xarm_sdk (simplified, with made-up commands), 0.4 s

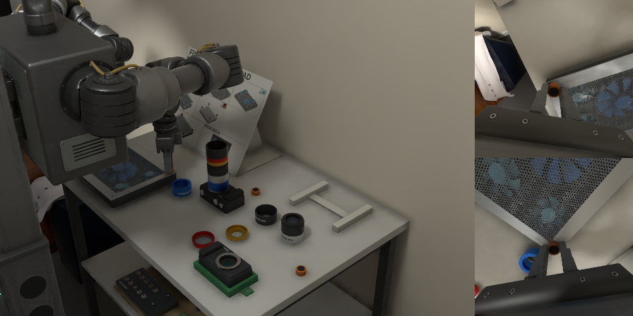R 365 96 54, 0 0 -100, 56 83 0, 24. L 345 363 53, 0 0 -100, -48 -88 0, 24. Base. Camera -313 -1232 929, 49 71 -50, 81 -58 -3
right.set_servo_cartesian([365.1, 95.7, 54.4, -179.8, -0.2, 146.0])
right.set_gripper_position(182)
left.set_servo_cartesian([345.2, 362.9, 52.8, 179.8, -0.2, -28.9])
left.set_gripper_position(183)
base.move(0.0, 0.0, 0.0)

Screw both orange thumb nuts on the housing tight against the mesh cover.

right.set_servo_cartesian([364.8, 95.1, 54.4, -179.8, -0.2, 87.1])
right.set_gripper_position(0)
left.set_servo_cartesian([344.6, 363.6, 53.5, 179.8, -0.2, -88.1])
left.set_gripper_position(3)
base.move(0.2, 0.0, 0.0)
